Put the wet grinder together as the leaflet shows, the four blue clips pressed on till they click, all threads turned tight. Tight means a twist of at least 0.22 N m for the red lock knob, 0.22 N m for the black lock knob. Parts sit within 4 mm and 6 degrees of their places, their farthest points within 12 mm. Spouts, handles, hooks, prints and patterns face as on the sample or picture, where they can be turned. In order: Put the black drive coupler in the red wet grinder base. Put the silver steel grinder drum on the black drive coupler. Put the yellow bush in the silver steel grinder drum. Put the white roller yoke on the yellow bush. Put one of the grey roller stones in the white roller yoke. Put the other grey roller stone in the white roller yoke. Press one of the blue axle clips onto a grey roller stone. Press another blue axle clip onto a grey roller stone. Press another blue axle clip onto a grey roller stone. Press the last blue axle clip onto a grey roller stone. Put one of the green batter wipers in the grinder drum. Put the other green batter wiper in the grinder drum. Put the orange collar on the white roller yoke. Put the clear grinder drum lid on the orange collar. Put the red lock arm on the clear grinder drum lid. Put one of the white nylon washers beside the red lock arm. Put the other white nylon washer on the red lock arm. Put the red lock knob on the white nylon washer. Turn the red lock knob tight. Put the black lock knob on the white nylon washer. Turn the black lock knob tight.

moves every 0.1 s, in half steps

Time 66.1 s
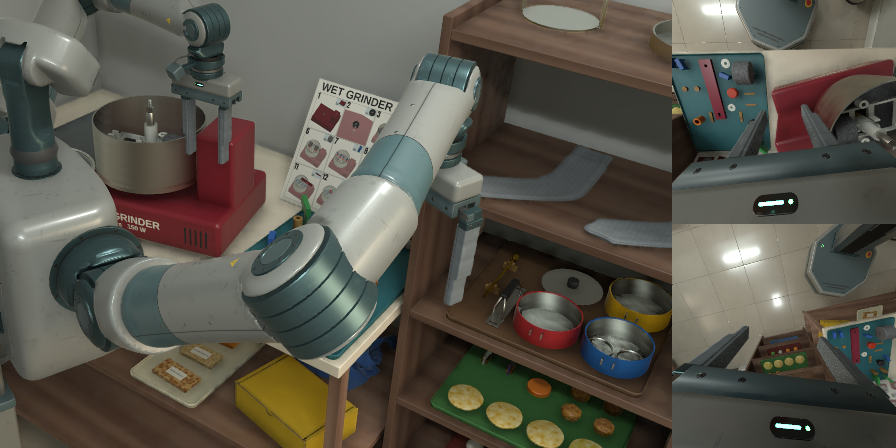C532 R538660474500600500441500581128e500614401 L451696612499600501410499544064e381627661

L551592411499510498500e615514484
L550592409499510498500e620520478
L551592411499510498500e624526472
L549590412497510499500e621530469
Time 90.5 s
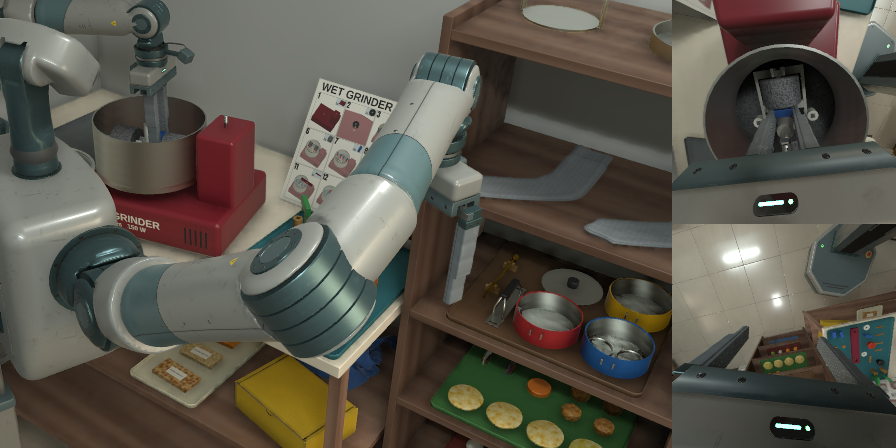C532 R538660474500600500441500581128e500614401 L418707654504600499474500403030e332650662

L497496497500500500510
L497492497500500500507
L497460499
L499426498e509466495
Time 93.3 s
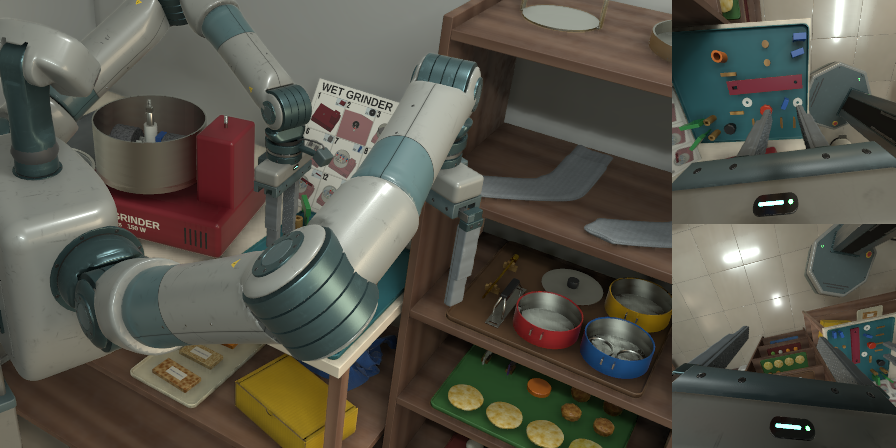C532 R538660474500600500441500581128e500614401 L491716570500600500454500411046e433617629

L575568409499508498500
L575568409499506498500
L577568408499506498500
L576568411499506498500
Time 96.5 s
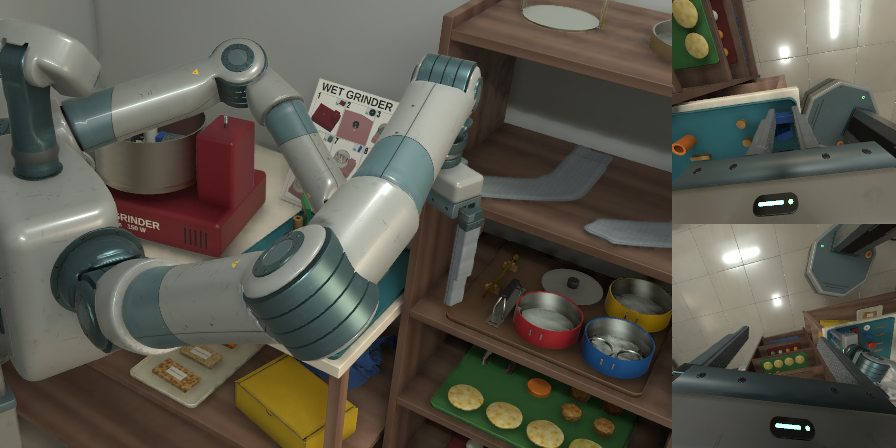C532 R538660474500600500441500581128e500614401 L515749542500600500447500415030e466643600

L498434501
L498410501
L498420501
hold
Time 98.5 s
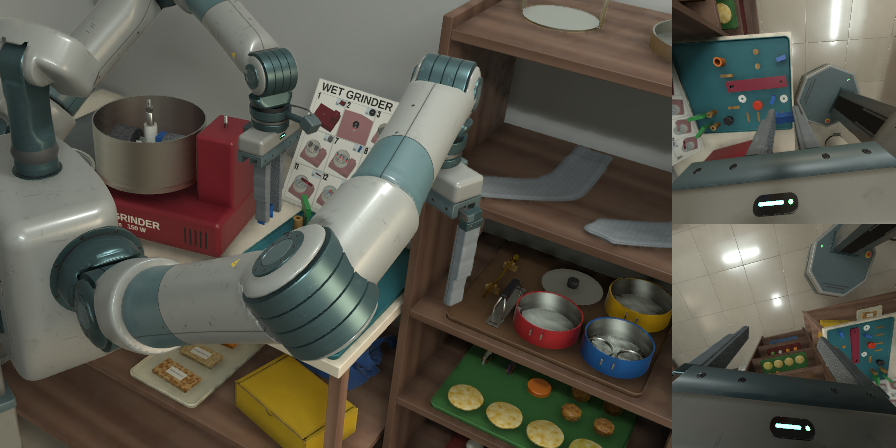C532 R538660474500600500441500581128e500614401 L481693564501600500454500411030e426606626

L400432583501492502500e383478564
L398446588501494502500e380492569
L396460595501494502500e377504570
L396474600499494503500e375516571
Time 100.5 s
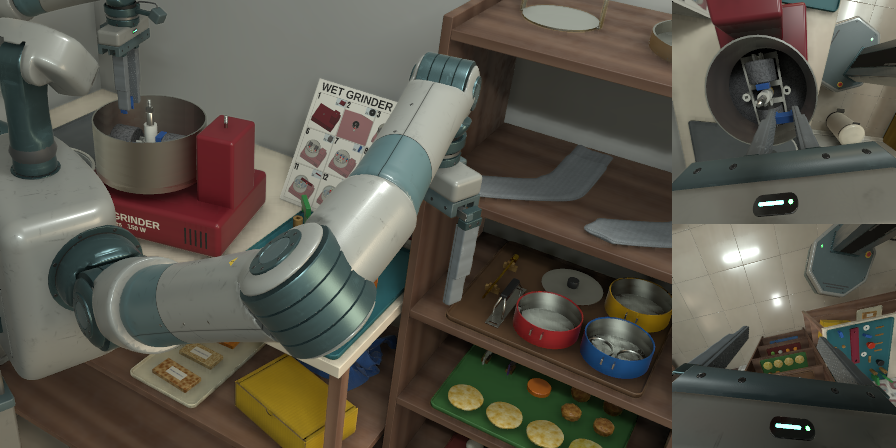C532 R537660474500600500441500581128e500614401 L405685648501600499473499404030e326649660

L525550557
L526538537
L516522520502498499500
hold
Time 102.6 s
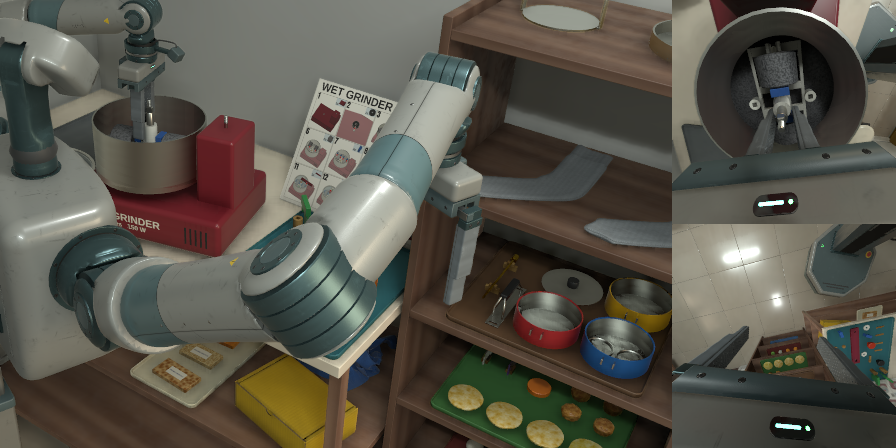C532 R538660474500600500441500581128e500614401 L410706656496600501474500403031e329654662

L497530499
L497530499
L497532499
L497530499
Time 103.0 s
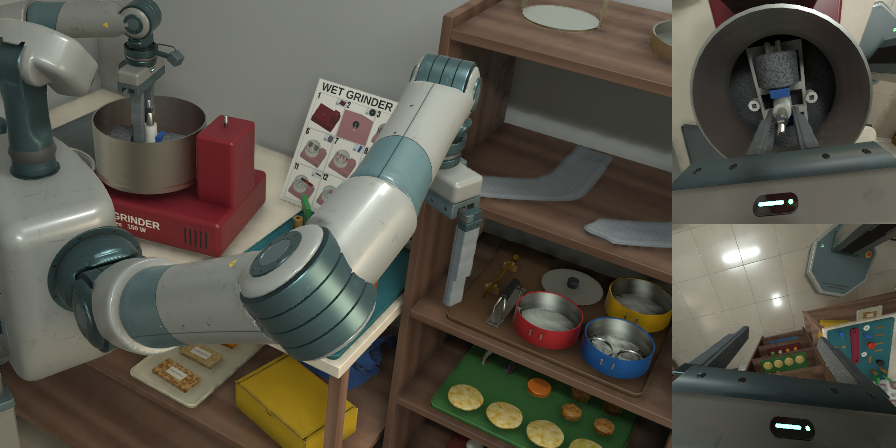C532 R538660474500600500441500581128e500614401 L410707656497600502474501403031e328654662

L497520499
L499510498
L499500498
L499492498
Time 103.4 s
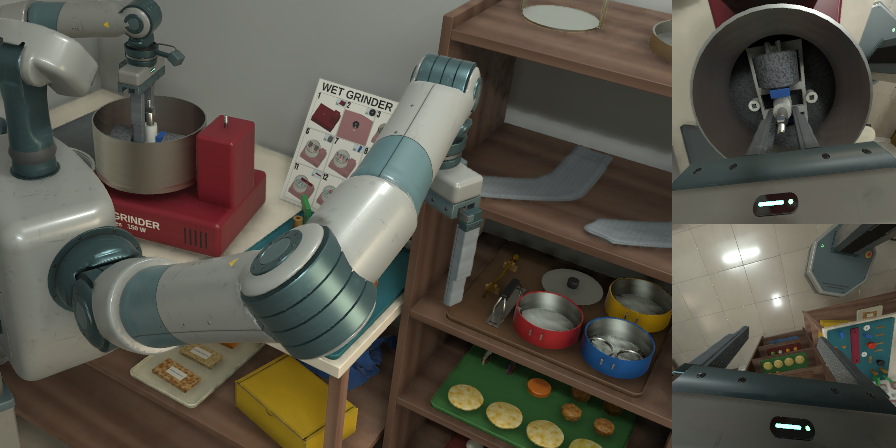C532 R538660474500600500441500581128e500614401 L410707656496600502474501403030e329654662

L499490498
hold
hold
hold
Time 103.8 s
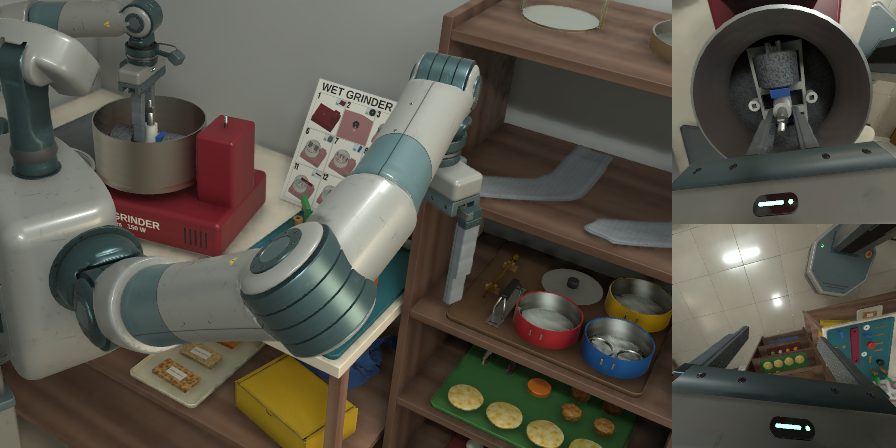C532 R538660474500600500441500581128e500614401 L410707656496600501474500403030e329654662

hold
L499494496499500498510
L499490498499500498507
L499460498
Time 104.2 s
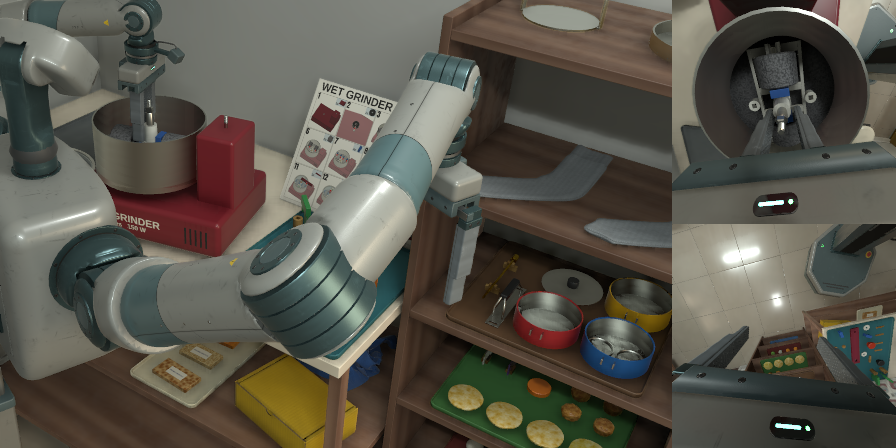C532 R538660474500600500441500581128e500614401 L410706656497600501474500403037e329654662

L499426498
L506394498500498500500e522448496
L515386495
L549398489500492500500
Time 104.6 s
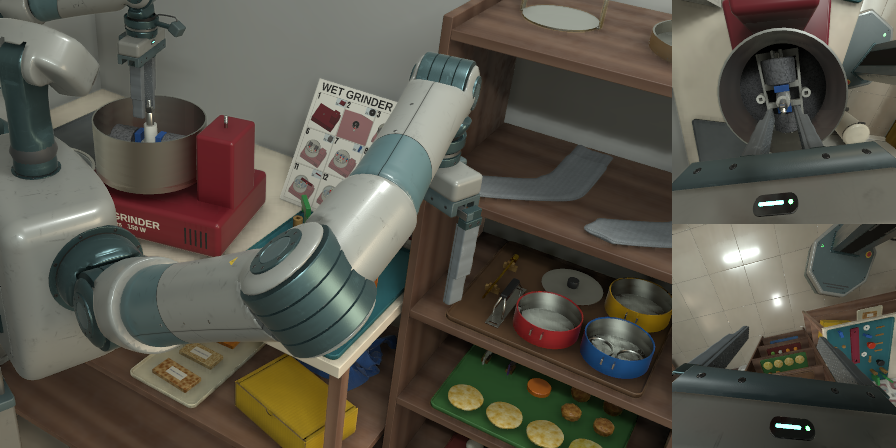C532 R538660474500600500441500581128e500614401 L411690656497600501475500403037e331648662

L585416482500486500500
L613436472500482500500
L625450463500480500500e621408494
L625460446500480500500
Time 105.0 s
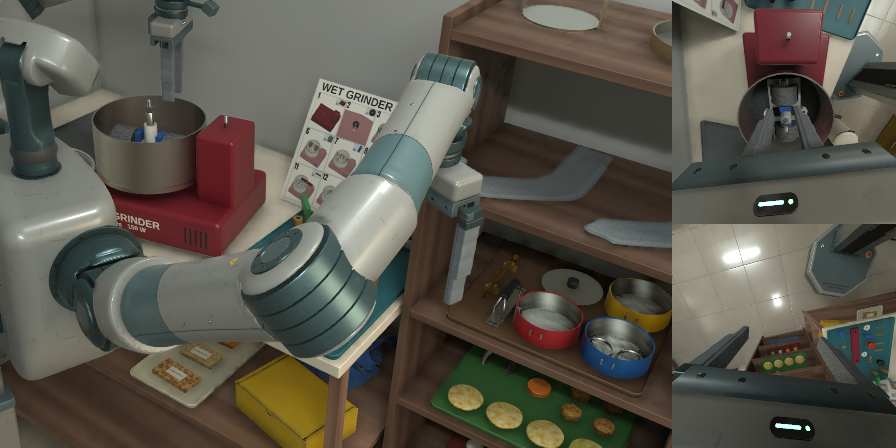C532 R538660474500600500441500581128e500614401 L429679652496600500485500401037e347634662

L620468431501480497509
L612478417501480497500
L607486408501478497500e612440474
L602492401499478498500e609442467
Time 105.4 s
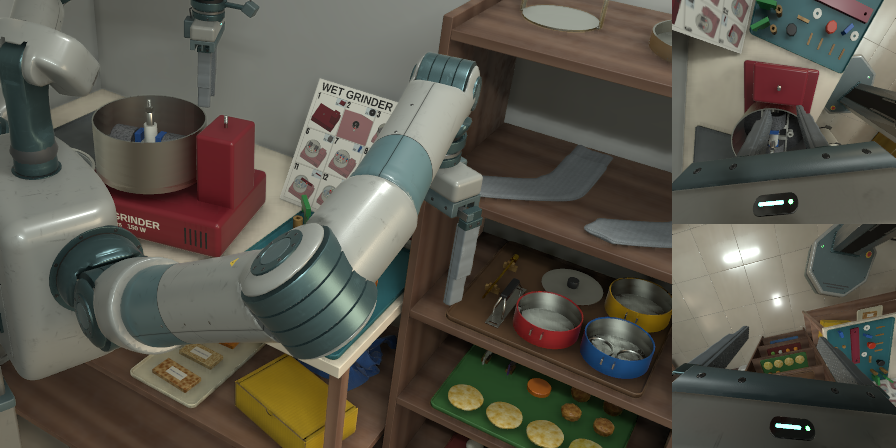C532 R538660474500600500441500581128e500614401 L448676638496600501497501400046e367622659

L599494398499478496500e608446463
L596498395499478496500e606452459
L593502392499478496500e607458455
L588512391499478498500e608464452
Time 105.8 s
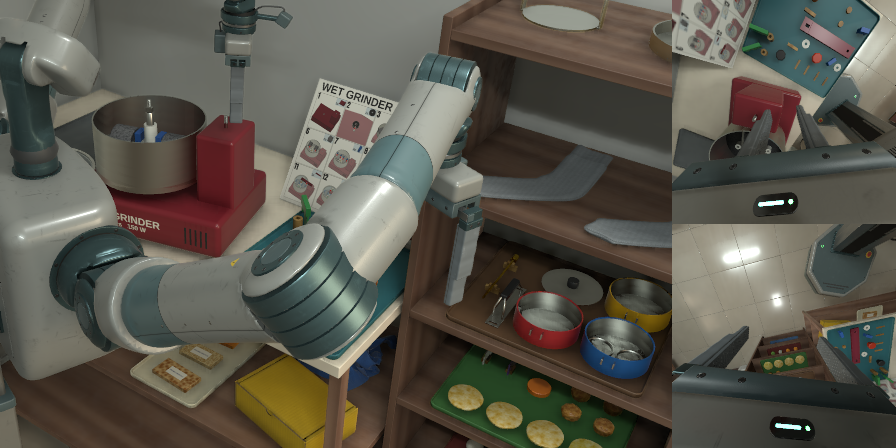C532 R538660474500600500441500581128e500614401 L465676621497600500509500400046e385613652

L584524391499478498500e608472450
L574544394499478498500e602480452
L564564396501476496500
L550584403501476496500
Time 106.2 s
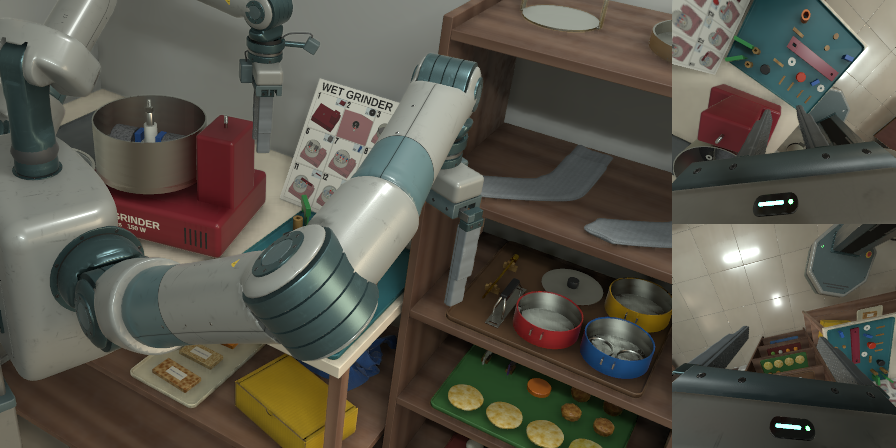C532 R538660474500600500441500581128e500614401 L478683603498600500523501403046e402608643

L538598412499476498500
L523612423499478498500
L512622434499478498500
L505626438499480496500e568526477
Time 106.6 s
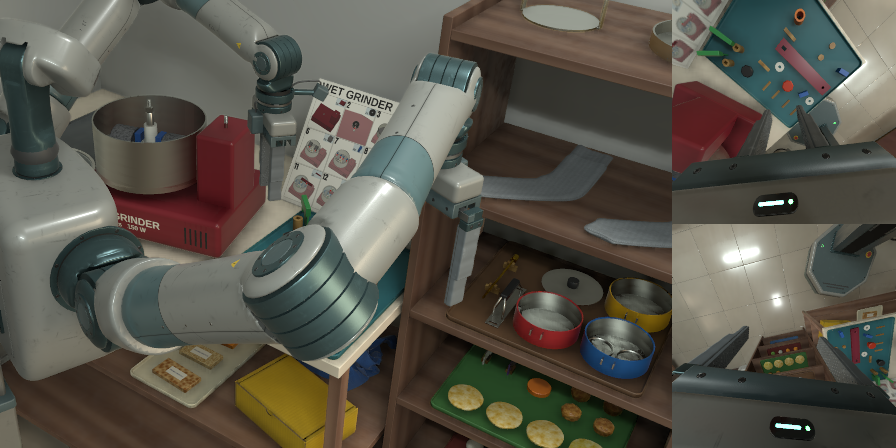C532 R538660474500600500441500581128e500614401 L482702590499600501535501406046e415611638

L502628440499480498500
L500626441499480498500
L500626441499480498500
L500616447499482498500
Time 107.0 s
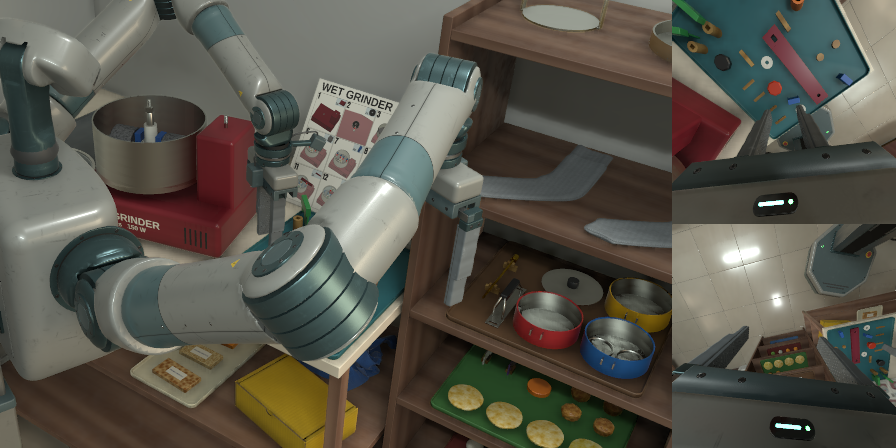C532 R538660474500600500441500581128e500614401 L483723580499600500546501411046e428616633

L498602454499484498500
L498578465499488498500
L497554475499492498500
L499530485
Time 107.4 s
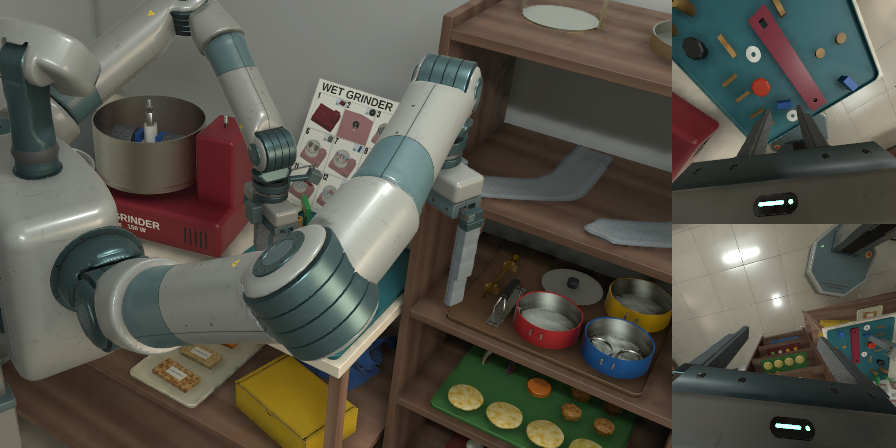C532 R538660474500600500441500581128e500614401 L483737574499600500552500414046e437621629

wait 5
L496498501
hold
L497498503
hold
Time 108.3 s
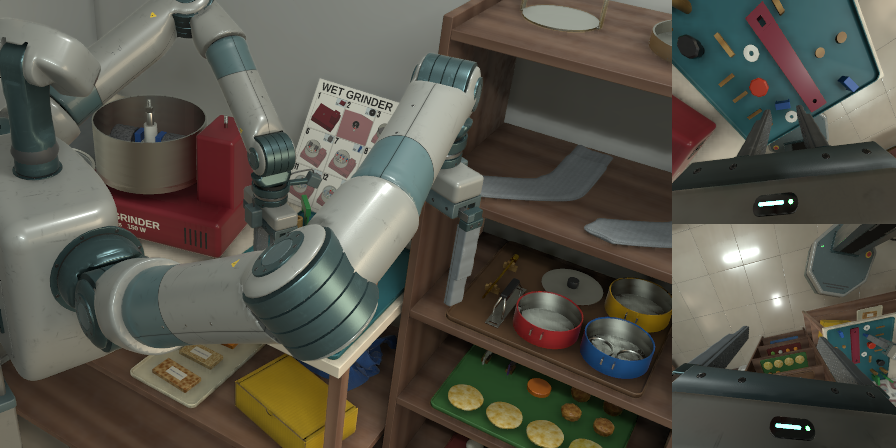C532 R538660474500600500441500581128e500614401 L483738574500600500552500415046e438622628

hold
hold
L496518499500498500500
L494538500e519518493
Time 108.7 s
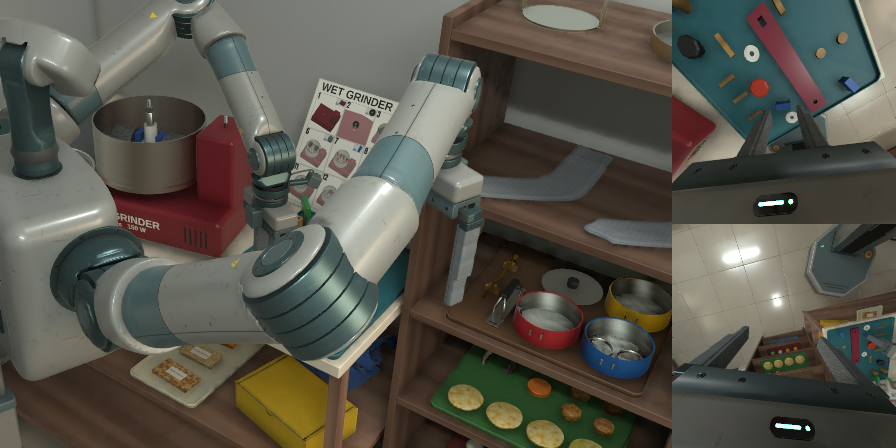C532 R538660474500600500441500581128e500614401 L483739574500600500552500415046e439622629

L494554500
L496554501
L496542501
L498530501
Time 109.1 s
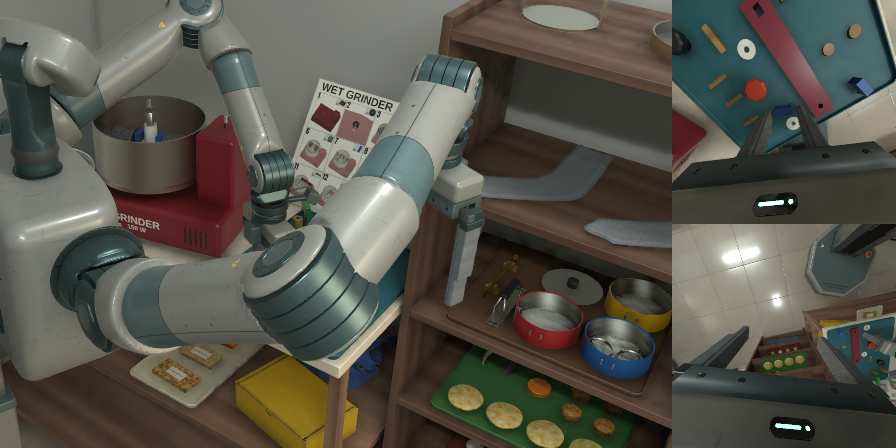C532 R538660474500600500441500581128e500614401 L483747574500600500553500415046e442627628

hold
L498506501
hold
L497498499500500500470
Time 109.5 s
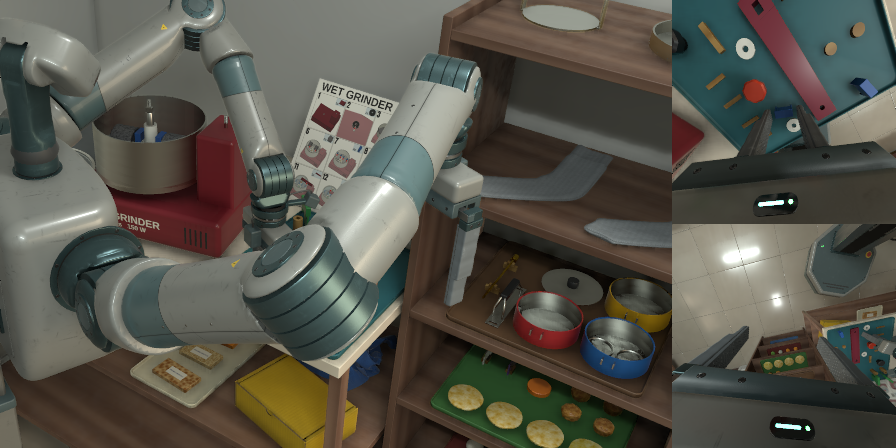C532 R538660474500600500441500581128e500614401 L483749574500600500553500415046e443628627

L497498499
hold
hold
L496496501
L496488501
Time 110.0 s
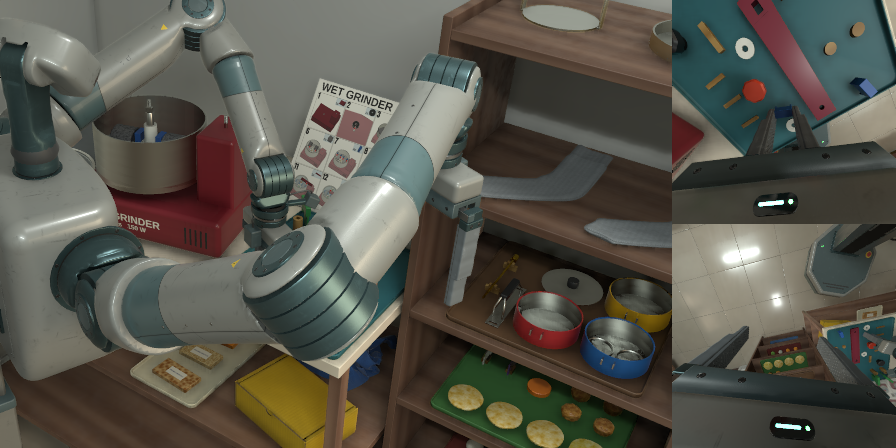C532 R538660474500600500441500581128e500614401 L483749574499600500553500415030e443628627

L496470501
L498436501
L498410501
L497422499
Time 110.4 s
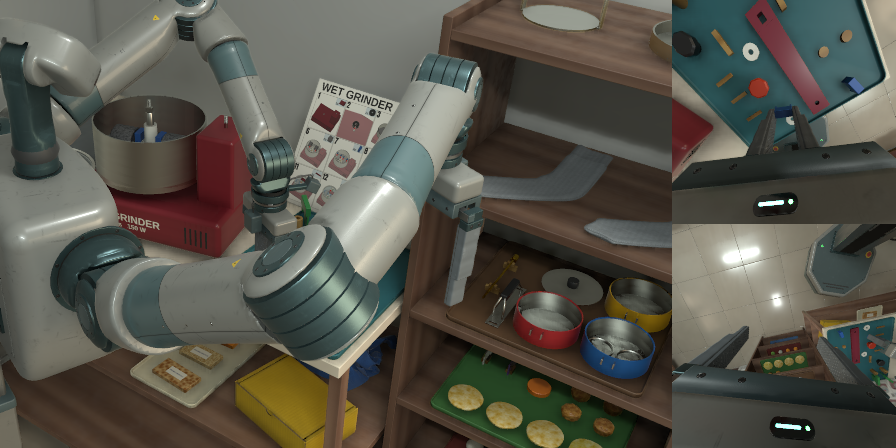C532 R538660474500600500441500581128e500614401 L483739574500600500553500415030e440623628

L496454499
L496484499500500500500
hold
hold
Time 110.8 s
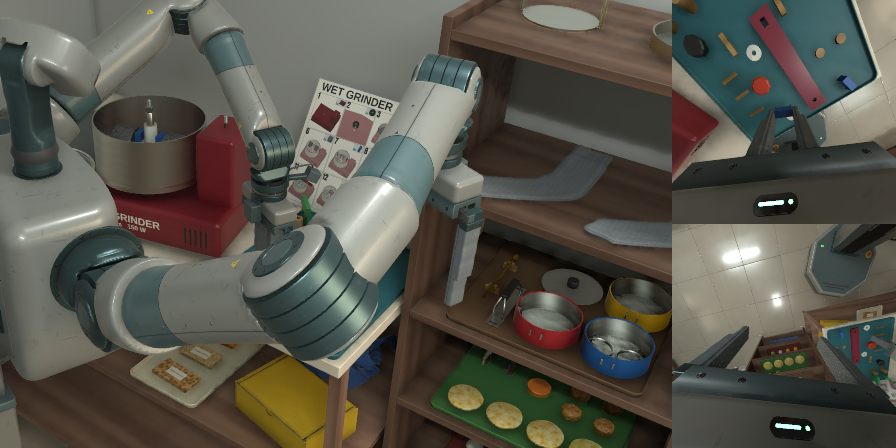C532 R538660474500600500441500581128e500614401 L483735574500600500553500415030e437621628

L498498501
L484482514500504500500
L459452538500510500500
L435424560499518498500e403460554
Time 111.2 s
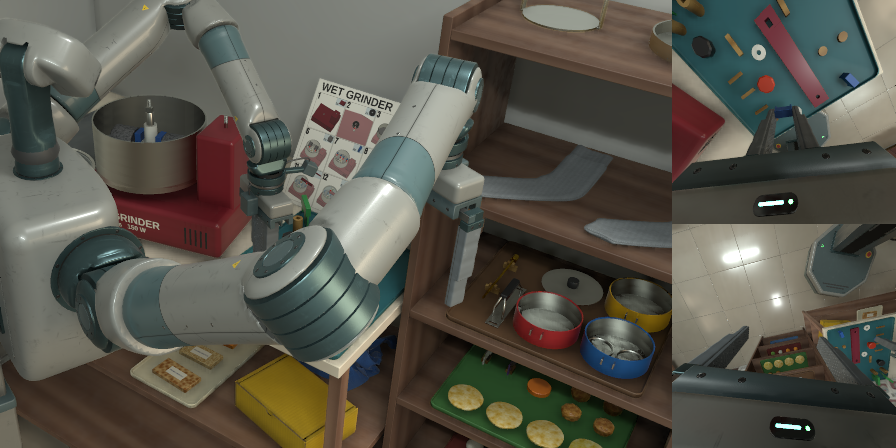C532 R538660474500600500441500581128e500614401 L480731578500600500550500413030e434619630

L418408572500522500500
L413404576500524500500
L413404576501524502500
L415404578501524502500
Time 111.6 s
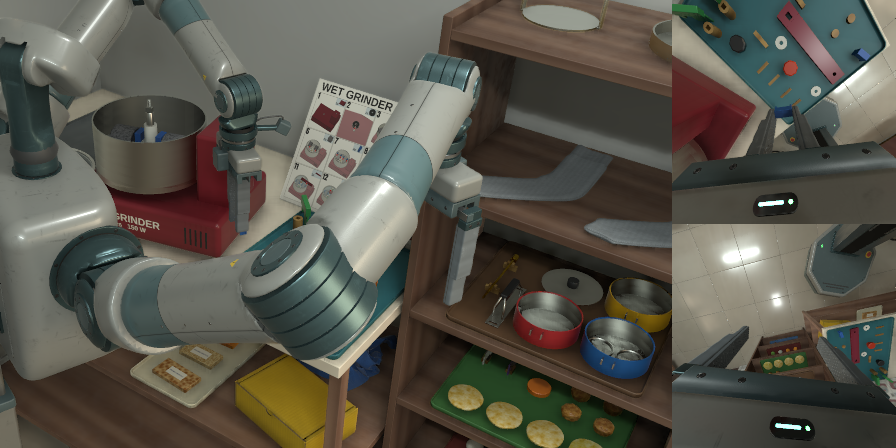C532 R538660474500600500441500581128e500614401 L466715590501600500538500408030e412612642

L415404578501522502500e358486549
L415404578501522502500e356492544
L413404576501522502500e358500537
L411406577501524502500e359512534
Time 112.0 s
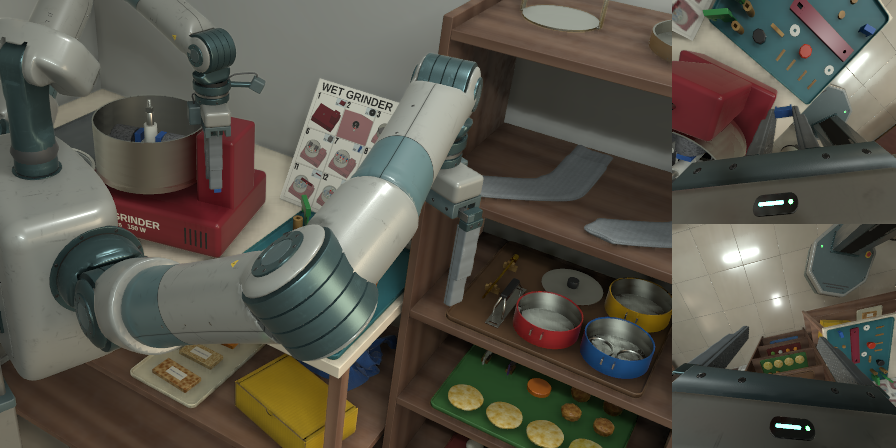C532 R538660474500600500441500581128e500614401 L453700603501600500526500403030e388611650

L410410581501526502500e362522531
L407418585501526502500e365532528
L404426588501526502500e368542524
L399438592501524502500e372554523
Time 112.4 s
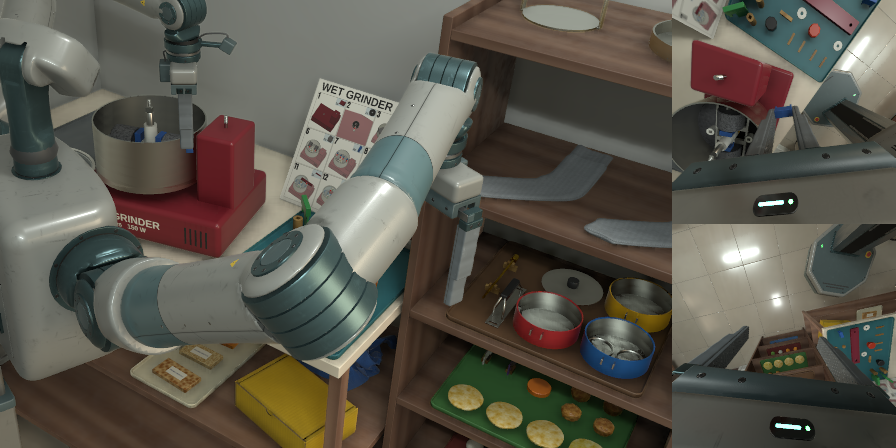C532 R538660474500600500441500581128e500614401 L438686617501600500511499401030e364615655

L396452595501524502500e376566522
L393468598501524502500e381576518
L390484602501524502500e387588516
L390498602503524501500e391596512
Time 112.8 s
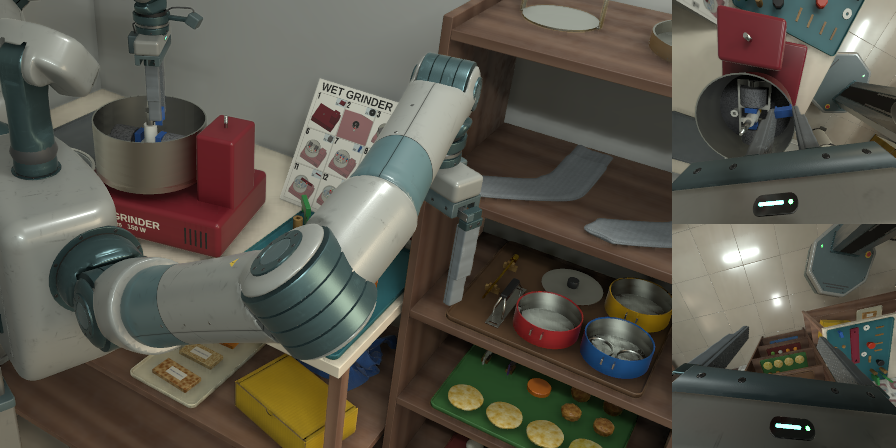C532 R538660474500600500441500581128e500614401 L421681633501600499498499400030e342628658

L390510602503524501500e398604507
L391522599503524503500e405608503
L391534599501522504500e414612497
L399540592501520504500e421608493
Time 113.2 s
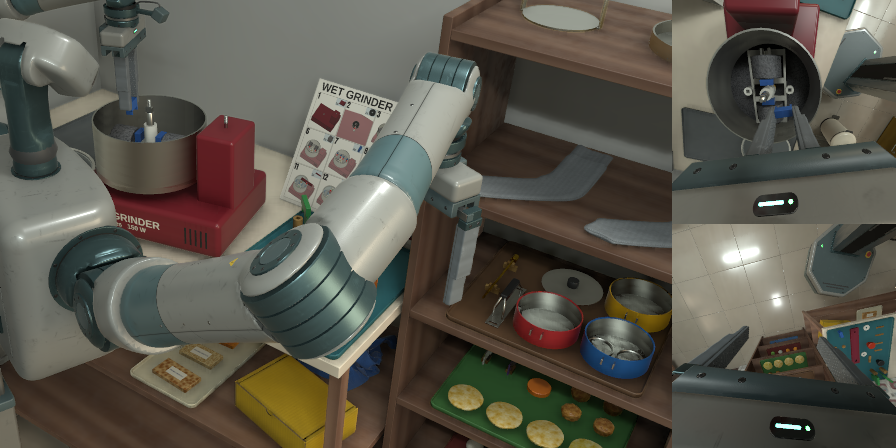C532 R538660474500600500441500581128e500614401 L403685649501600499484500401030e326646659

L409544584501518502500
L426540567503516501500
L446530550503512501500
L467518531503508501500
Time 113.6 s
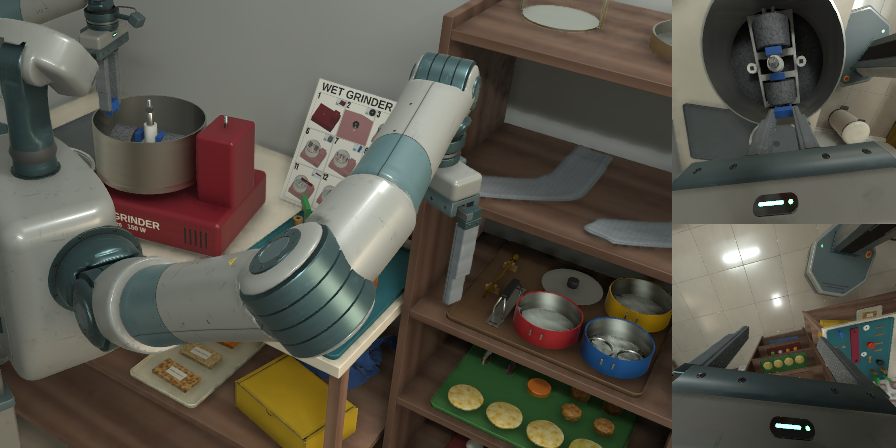C532 R537660474500600500441500581128e500614401 L391692660501600500476500403030e316661657

L482508515501504502500
hold
hold
hold
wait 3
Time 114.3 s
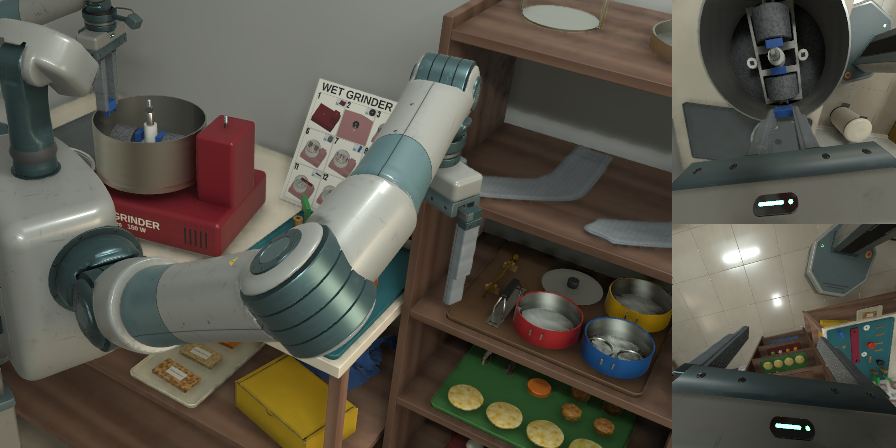C532 R538660474500600500441500581128e500614401 L390692661500600500474500403030e314664656

L501498496
hold
hold
hold
hold
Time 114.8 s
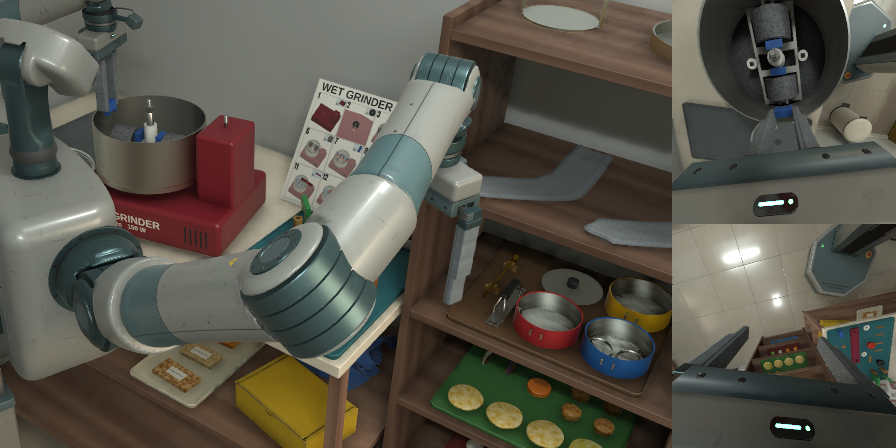C532 R538660474500600500441500581128e500614401 L390692661500600500474500403030e315663656

L497518499
L497538499
L497558499
L499562498
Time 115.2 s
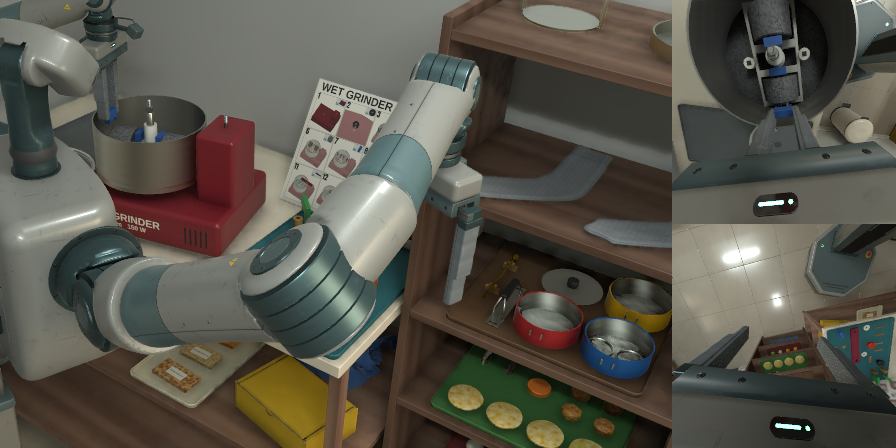C532 R538660474500600500441500581128e500614401 L390699661500600500474500403030e313666656

L499554498
L499542498
L499532498
L497530499
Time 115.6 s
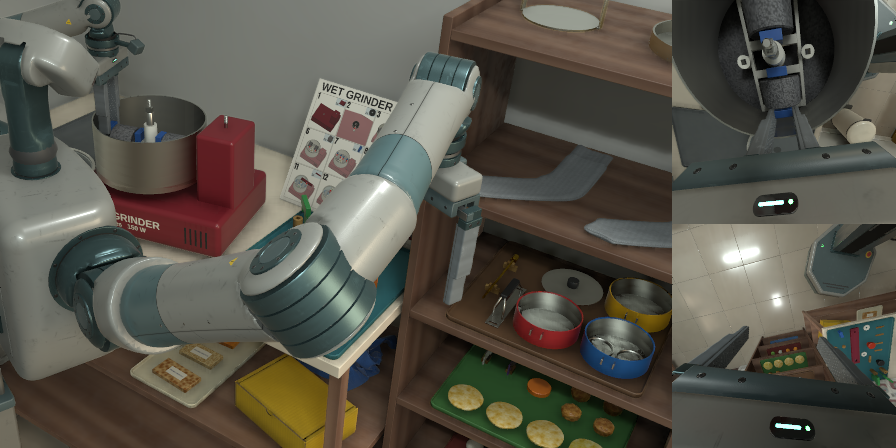C532 R538660474500600500441500581128e500614401 L390706661500600500474500403030e312670655

L497528499
L497530499
L497534499
L497538499
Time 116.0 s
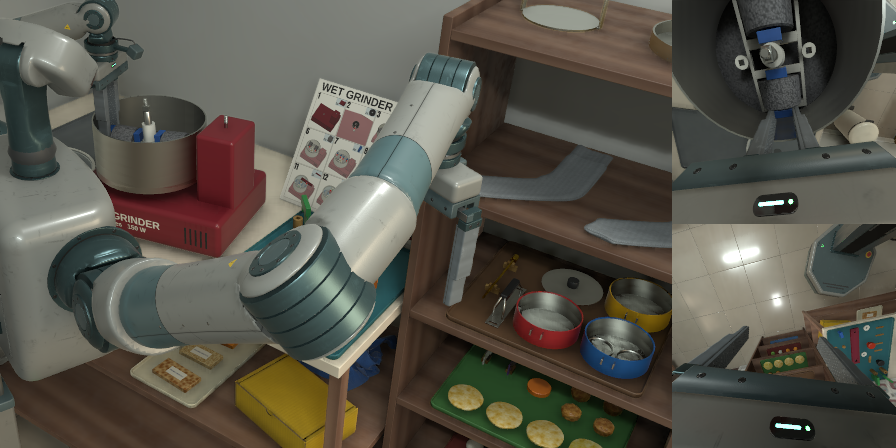C532 R537660474500600500441500581128e500614401 L390708661501600500474501403030e311671655

L498538501
L498534501
L498522501
L500506500
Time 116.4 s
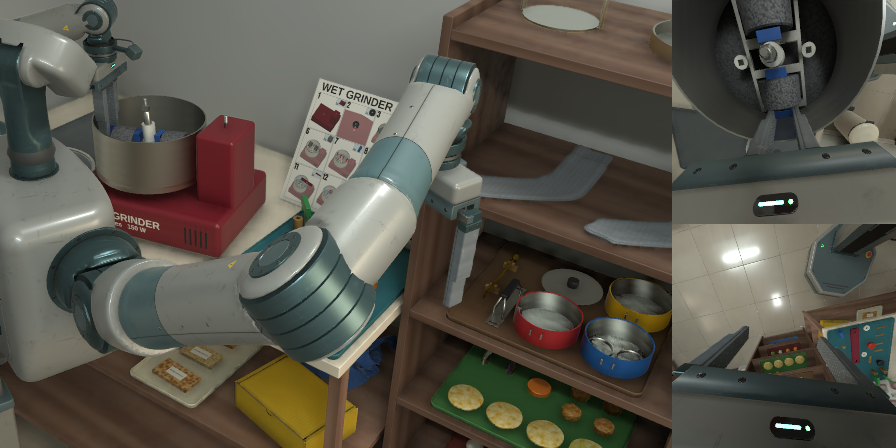C532 R537660473500600500441500581128e500614401 L390709661502600500475501403030e310672654

L501492502
L500480500
L500480500
hold
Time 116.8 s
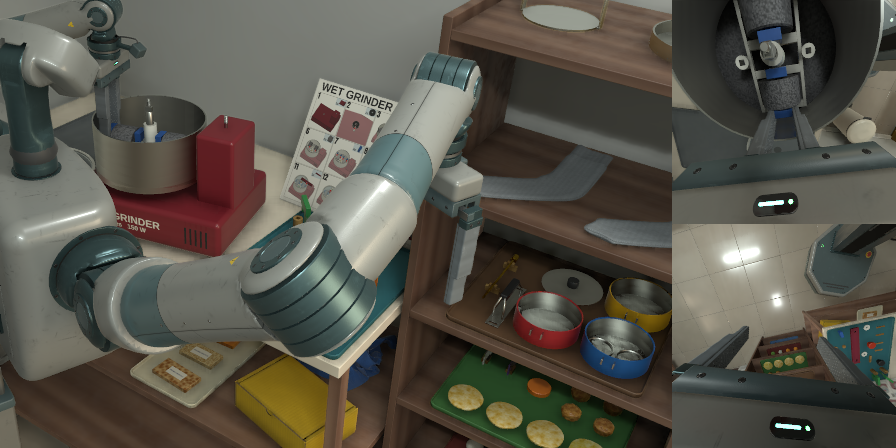C532 R538660474500600500441500581128e500614401 L390707661498600500474499403031e312670655

hold
hold
L499492498
hold
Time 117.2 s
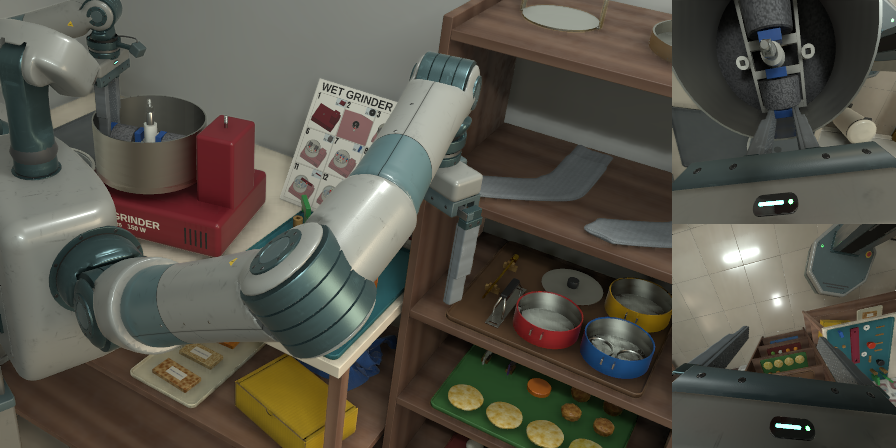C532 R538660474500600500441500581128e500614401 L390707661499600500474500403030e312670655

hold
L499496498501500496510
L499492498501500496507
L499460498
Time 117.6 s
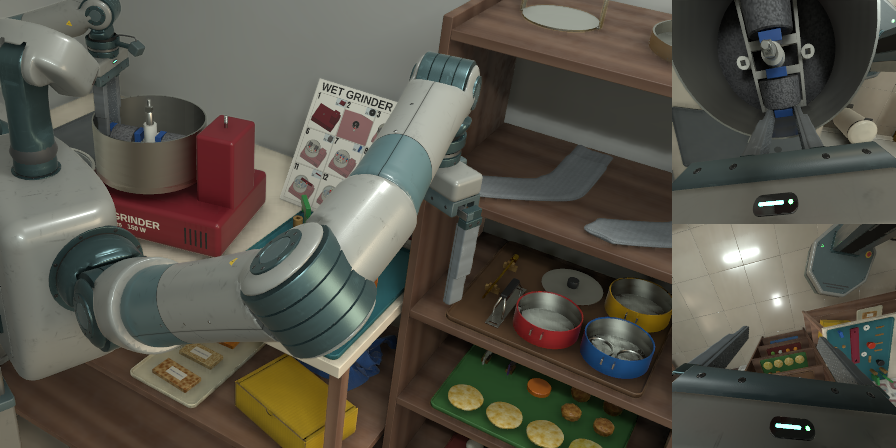C532 R538660474500600500441500581128e500614401 L390706661500600500474500403037e312670655

L501424496
L512394487
L528386471
L549394448e557402517
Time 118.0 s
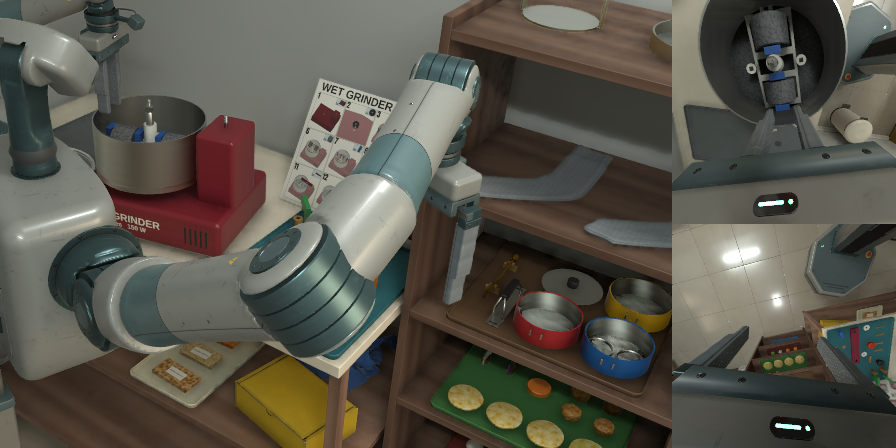C532 R538660474500600500441500581128e500614401 L393690659501600500474500403037e316663657

L568406430e569390515
L581420418e576384511
L589432410500500500509e583386506
L594448406e590392501
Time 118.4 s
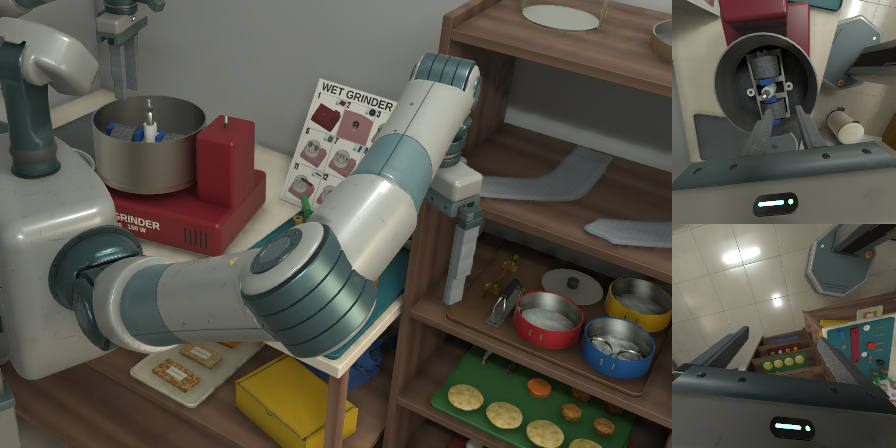C532 R538660474500600500441500581128e500614401 L406677646500600501474501403047e327644659

L597462403e594396496
L600480400e600406494
L602496399e605412490
L602514399e611424489
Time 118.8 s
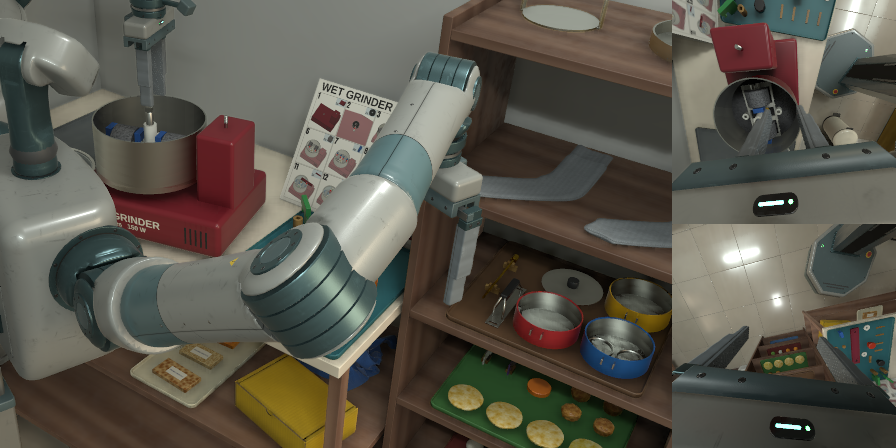C532 R538660474500600500441500581128e500614401 L423674630500600501474501403046e344628658

L601528402497502499500e615434488
L597542405e620446486
L596552406e624454483
L592562409e627464481
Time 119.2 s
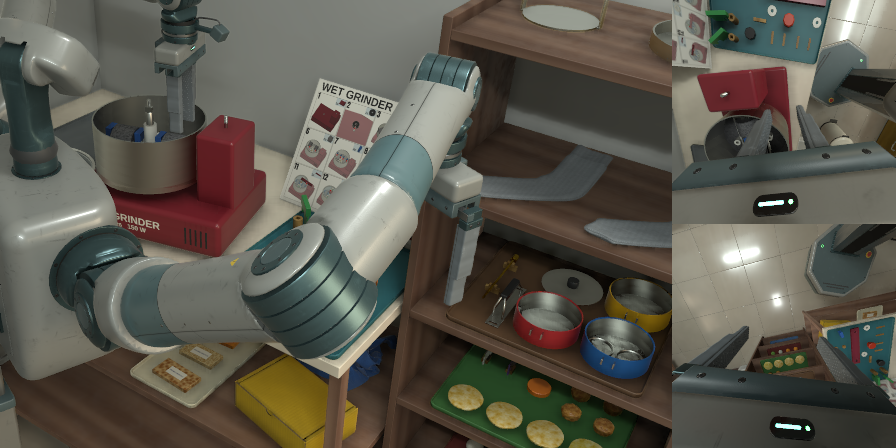C532 R538660474500600500441500581128e500614401 L440680614499600501473500404046e363617655

L591568410e630472478
L589572412e633480475
L588574413e638488469
L588576415e640496464
